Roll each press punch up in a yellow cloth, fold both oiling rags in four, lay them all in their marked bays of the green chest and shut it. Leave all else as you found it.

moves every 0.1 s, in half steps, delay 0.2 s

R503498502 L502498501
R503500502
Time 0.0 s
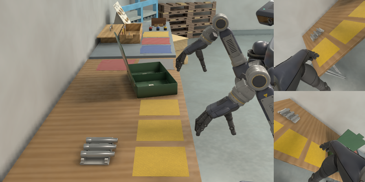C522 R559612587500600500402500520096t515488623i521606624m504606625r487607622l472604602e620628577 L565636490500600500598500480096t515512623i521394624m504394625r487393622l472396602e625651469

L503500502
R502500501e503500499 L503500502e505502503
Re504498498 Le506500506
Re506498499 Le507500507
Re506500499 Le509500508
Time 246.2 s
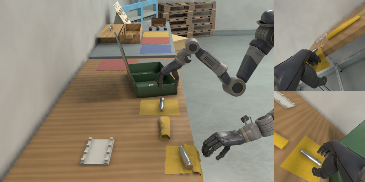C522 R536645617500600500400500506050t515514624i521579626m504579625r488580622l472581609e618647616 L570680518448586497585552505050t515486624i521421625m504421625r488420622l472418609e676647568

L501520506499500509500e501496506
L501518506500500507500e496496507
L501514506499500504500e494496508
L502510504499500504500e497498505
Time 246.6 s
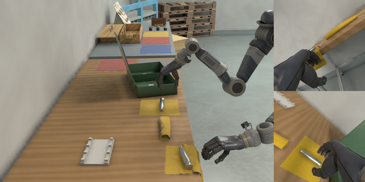C522 R536645617500600500400500506050t515514624i521579626m504579625r488580622l472581609e618647616 L569685519443582496582557505050t515486624i521421625m504421625r488420622l472418609e676645570

L501506503
hold
hold
L503500499
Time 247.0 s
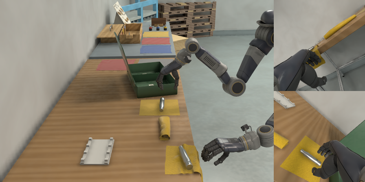C522 R536645617500600500400500506050t515514624i521579626m504579625r488580622l472581609e618647616 L569687519441581496581559505050t515486624i521421625m504421625r488420622l472418609e676645571

hold
hold
hold
L501488498
L502476497501500498500
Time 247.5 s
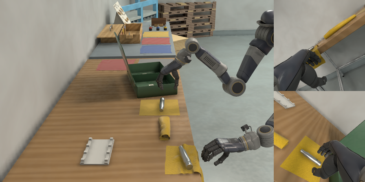C522 R536645617500600500400500506050t515514624i521579626m504579625r488580622l472581609e618647616 L569687519442581496581559505050t515486624i521421625m504421625r488420622l472418609e676645570

L502466497502502494500
L502456494500504493500
L499442490499504490500
L496434488501504488500e473514494
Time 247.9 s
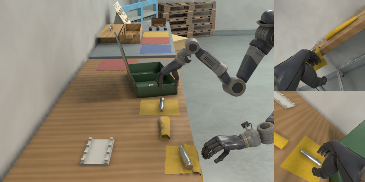C522 R536645617500600500400500506050t515514624i521579626m504579625r488580622l472581609e618647616 L569681519444583497583556504050t515486624i521421625m504421625r488420622l472418609e675645570

L483432482502502487500e459530475
L468436479501502484500e451548441
L458442477501504484500
L453448473500504486500
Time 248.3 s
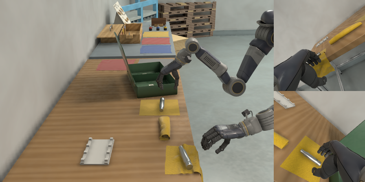C522 R536645617500600500400500506050t515514624i521579626m504579625r488580622l472581609e618647616 L567667516452588499588548503050t515486624i521421625m504421625r488420622l472418609e667652564

L456460476500502486500
L463468480502500487500
L459472482501502488500
L447476482501502488500e444480325
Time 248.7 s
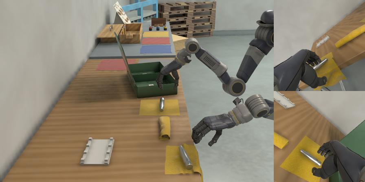C522 R536645617500600500400500506050t515514624i521579626m504579625r488580622l472581609e618647616 L557658510463593499593537500050t515486624i521421625m504421625r488420622l472418609e659662530

L434480480502502487500e425464353
L428488481501504488500e421456392
L428498481499504490500e429454423
L430506482499504490500
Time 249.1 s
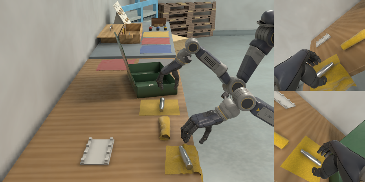C522 R536645616500600500400500506050t515514624i521579626m504579625r488580622l472581609e618647616 L545654506473596500596527499050t515486624i521421625m504421625r488420622l472418609e644655497

L431508485499504490500
L435510485499502490500
L443518488498502492500
L461530491501502496500
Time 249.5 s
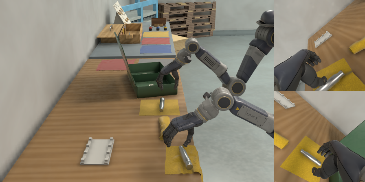C522 R536645617500600500400500506050t515514624i521579626m504579625r488580622l472581609e618647616 L529655502483598501598517496050t515486624i521421625m504421625r488420622l472418609e630646487

L479538496
L491536499
L499530502
L502524501
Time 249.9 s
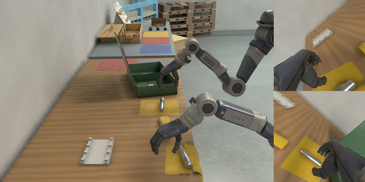C522 R536645617500600500400500506050t515514624i521579626m504579625r488580622l472581609e618647616 L521662500486599501599514495050t515486624i521421625m504421625r488420622l472418609e626644488

L502516501
hold
hold
hold
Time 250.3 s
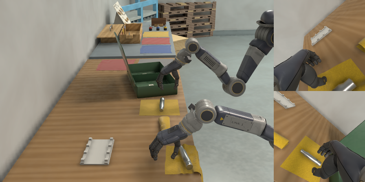C522 R536645617500600500400500506050t515514624i521579626m504579625r488580622l472581609e618647616 L521667500486599501599514495050t515486624i521421625m504421625r488420622l472418609e627646489

hold
L502500501
L502502501
L502504501
L502504501
